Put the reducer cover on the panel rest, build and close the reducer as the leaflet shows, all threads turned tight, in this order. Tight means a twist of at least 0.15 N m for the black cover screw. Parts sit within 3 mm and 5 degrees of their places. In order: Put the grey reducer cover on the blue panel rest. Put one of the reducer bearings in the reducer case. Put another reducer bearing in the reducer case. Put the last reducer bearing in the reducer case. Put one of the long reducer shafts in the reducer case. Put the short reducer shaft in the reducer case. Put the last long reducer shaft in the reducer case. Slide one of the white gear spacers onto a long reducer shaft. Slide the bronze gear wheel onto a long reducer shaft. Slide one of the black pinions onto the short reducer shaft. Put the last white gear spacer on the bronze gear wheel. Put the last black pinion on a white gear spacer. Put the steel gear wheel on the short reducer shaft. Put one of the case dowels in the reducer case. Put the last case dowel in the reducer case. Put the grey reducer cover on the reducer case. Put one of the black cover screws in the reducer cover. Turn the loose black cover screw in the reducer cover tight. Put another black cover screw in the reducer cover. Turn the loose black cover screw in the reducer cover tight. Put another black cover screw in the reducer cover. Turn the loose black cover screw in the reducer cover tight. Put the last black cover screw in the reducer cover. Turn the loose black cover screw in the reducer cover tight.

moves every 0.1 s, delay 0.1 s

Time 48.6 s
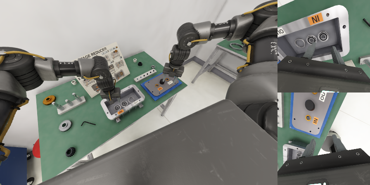C556 R549620355500600500594500465057e604529340 L455640326500600501401500485052e405545300

L467497484499462500500e468494486
L468495484500463500500e467498484
L467496484500463500500e466501482
L467496484500463500500e467502481
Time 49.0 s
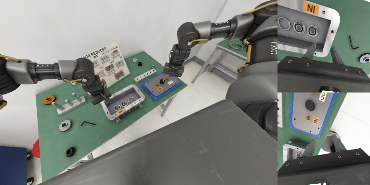C556 R549619355500600500594500465057e604529340 L441638319500600501423500436049e392543294

L467496485500463500500e473493482
L467496484499462500500e474488481
L467496484499463500500e473491479
L468496484499463500500e472497477
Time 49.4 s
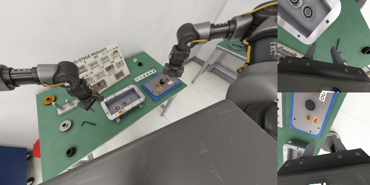C556 R549620355500600500594500465057e604530340 L428637313500600501466501406049e380541286

L467496484500463500500e474500476
L467496484500463500500e473500474
L467495484500463500500e473499472
L467496484500463500497e476500472
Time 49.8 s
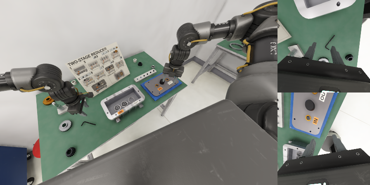C556 R549620355500600500594500465057e604530340 L414635306500600500518500402049e368541276

L468496484499463500500e476499471
L468496484499463500500e478498471
L468496485500464500500e483493473
L471497486500467501500e486489476
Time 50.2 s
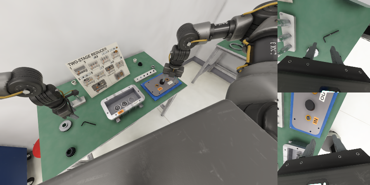C556 R549620355500600500594500465057e604530340 L401633300500600500566500425046e358540264

L476497488500473500500e489492479
L481497491500478500500
L486498494500484500500
L491499496499490500500
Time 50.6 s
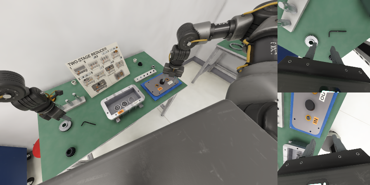C556 R549620355500600500594500465057e604529340 L390632295500600500590500457046e353537254

L496499498
L499499500500499500500
hold
hold
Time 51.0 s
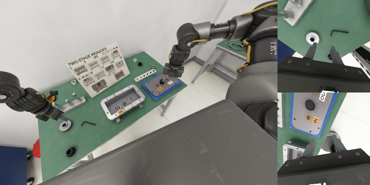C556 R549620355500600500594500465057e604530340 L388632294500600500594500465046e352537252

B501500500
B508500498
B522500493
B538499484
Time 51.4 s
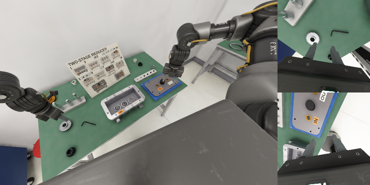C556 R549620355500600500594500465057e603530341 L388631294500600500594500465046e351537253

L498503504 B550498475
R500504506 L500503506 B557498473
B559498475
B556497476
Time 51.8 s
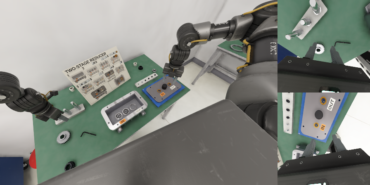C556 R549620355500600500594500465057e604530340 L388632294500600500594500465046e352537252

B548497479
B536498485
R500499498 L500499498 B520498493
hold
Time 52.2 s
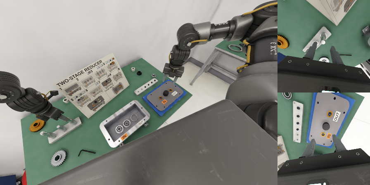C556 R550620354500600500594500465057e604530339 L388632294500600499594500465046e352537251

hold
hold
hold
hold
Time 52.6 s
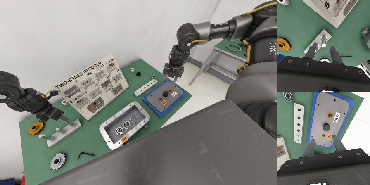C556 R549620355500600500594500465057e603530341 L388631294500600500594500465046e351537253

hold
hold
hold
hold
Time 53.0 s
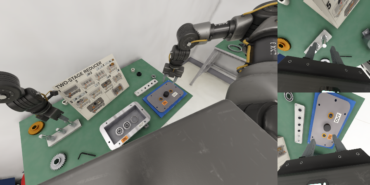C556 R549620354500600500594500465057e604530339 L388632294500600500594500465046e352537252

hold
R498502506 B500500500
R497504512
R494507521
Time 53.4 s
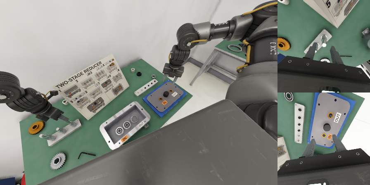C556 R549620355500600500594500465057e604530340 L388632294500600500594500465046e352537252

R492511530
R489515542
R486518551
R484521558e457509519
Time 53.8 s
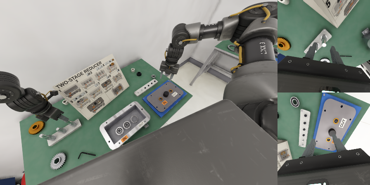C556 R546625367500600499594500465057e597532344 L388631294500600500594500465046e352537253

R483522561
R483521561
R484519557
R487516549
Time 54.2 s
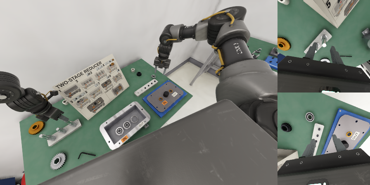C556 R539633391500600499594500465057e578538352 L388632294500600500594500465046e352537252

R489513540
R493509526
R495505516
R498502508
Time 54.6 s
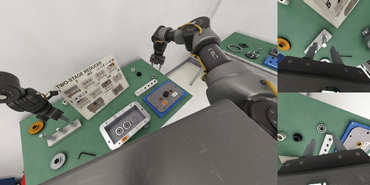C556 R535639407500600499594500465057e558546355 L388632294500600500594500465046e352537252

hold
hold
hold
hold
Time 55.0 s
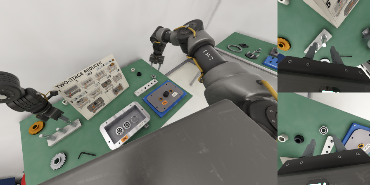C556 R534640410500600500594500465057e555548355 L388632294500600500594500465046e352537252

R500500500
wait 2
R500505500
R500512500
R500522500
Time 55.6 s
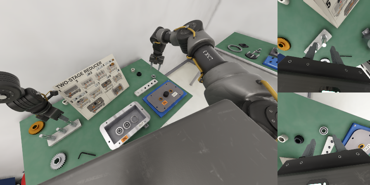C556 R534641410500600500594500465057e555548355 L388632294500600500594500465046e352537252

R500530500
R500535500
R500535500
R499530500501499500500
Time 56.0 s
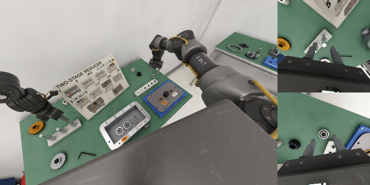C556 R534651410500600500594500465057e551557354 L388632294500600500594500465046e352537252

R500524500
R500516500
R500510500
hold
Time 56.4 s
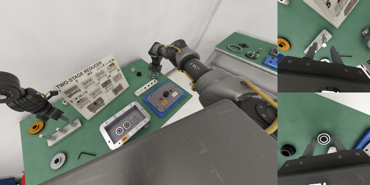C556 R534662410500600500594500466057e547566353 L388632294500600500594500465046e352537252

R500501500
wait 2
R500500500500500500460
R500500500500500500460
R500500500500500500460
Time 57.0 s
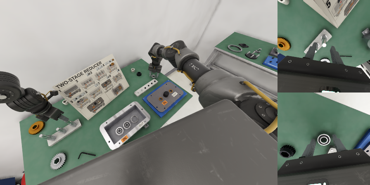C556 R534663410500600500594500466056e547567353 L388632294500600500594500465046e352537252

R500500500500500500460
R500500500500500500490
R500500500500500500490
R500500500500500500490
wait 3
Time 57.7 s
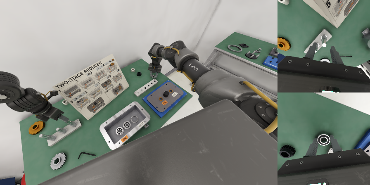C556 R534663410500600500594500466041e546567352 L388632294500600500594500465046e352537252

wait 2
R500497500
R500493500
R500486499
R499481497
R498476492
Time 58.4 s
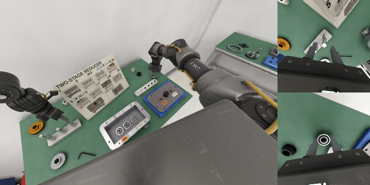C556 R534660410500600500594500466041e548564353 L388632294500600500594500465046e352537252

R494474484
R490475474
R485477464
R481481453
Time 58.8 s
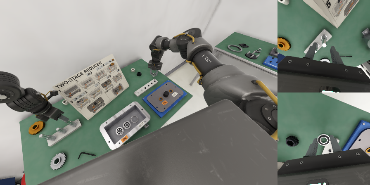C556 R532651404500600501594500466041e559553355 L388632294500600500594500465046e352537252

R478485445
R476488441
R475489439
R474489438
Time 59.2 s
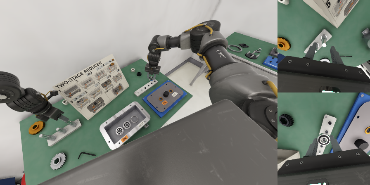C556 R523644383500600501594500466041e569547354 L388632294500600500594500465046e352537252

R475490438
R475490438
R474490438e478491503
R474490438e466484502
